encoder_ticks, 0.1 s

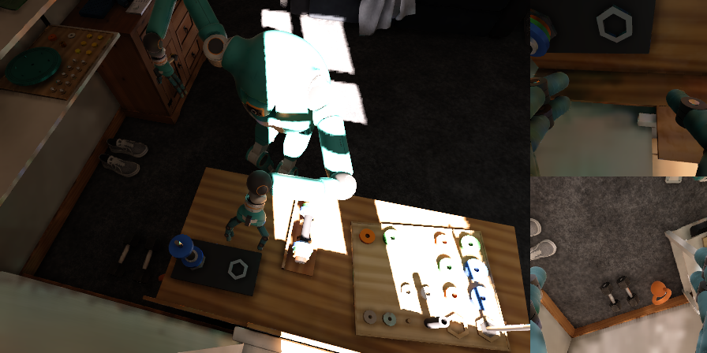R joints 88 147 -77 144 109 -68 -73, 225 -435 190, 0 -1 -100, 0 100 -1, 126, tips 0 -75 146, 12 74 147, -12 74 147. L joints 76 60 -25 103 54 -99 -32, 624 276 228, 51 6 -86, -25 96 -8, 86, tips 0 52 146, 12 -51 147, -12 -51 147. Torso joints 402. Base. Camera 799 519 1181, -37 -30 -88, -56 83 -4
3048,3717,1175,3682,3293,1271,1220,126,0,-75,146,12,74,147,-12,74,147,2917,2731,1764,3219,2662,922,1680,86,0,52,146,12,-51,147,-12,-51,147,402,0,0,2048

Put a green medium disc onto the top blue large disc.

3047,3717,1176,3682,3293,1271,1221,126,0,-75,146,12,74,147,-12,74,147,2833,2795,1811,3268,2675,930,1720,86,0,52,146,12,-51,147,-12,-51,147,402,0,0,2048
